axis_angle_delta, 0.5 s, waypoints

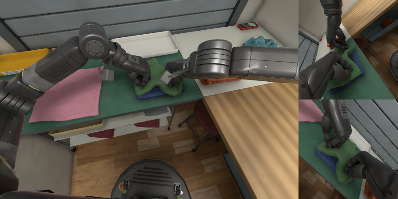R 456 -48 863, 0 -1 -100, 88 47 0, 0, tips 13 60 117, 21 48 123, 5 40 120, -12 47 122, -28 49 110. L 445 71 861, 0 0 -100, -32 95 0, 0, tips 14 -47 122, 22 -50 126, 7 -51 125, -12 -47 122, -28 -49 109. Base. Head 5 50. Camera 143 7 1258, 52 5 -86, 8 -100 -1

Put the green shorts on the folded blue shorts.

right position: 0.0 -0.1 -0.2; rotation: -0.46 0.10 -0.88 0.1; thumb: 0.7 2.2 -1.6; index: -0.2 -1.9 -1.0; middle: 0.0 -0.4 -0.3; little: 0.0 0.0 0.0
left position: 0.0 0.0 -0.3; thumb: 0.7 -3.5 -2.3; index: -0.3 2.6 -1.4; middle: -0.2 1.1 -0.6; ring: 0.0 0.0 0.0; little: 0.0 0.0 0.0
base: 0.0 0.0 0.0
head: 0.1 0.0
